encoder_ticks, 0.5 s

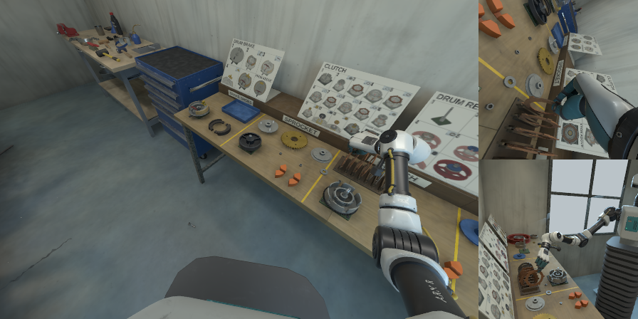R joints 38 27 70 49 -65 -71, 653 -397 144, 46 -21 -86, 61 78 14, 0, tips 15 39 124, 16 52 126, 6 44 64, -10 41 57, -22 41 52. Torso joints 428. Base. Camera 72 6 678, 65 10 -75, 15 -99 0
2484,2350,2849,2611,1313,1240,0,15,39,124,16,52,126,6,44,64,-10,41,57,-22,41,52,428,0,0,2048

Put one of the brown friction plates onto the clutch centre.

2357,2352,3178,2524,1161,1145,0,17,52,120,19,40,121,6,45,62,-11,42,57,-22,42,51,428,0,0,2048
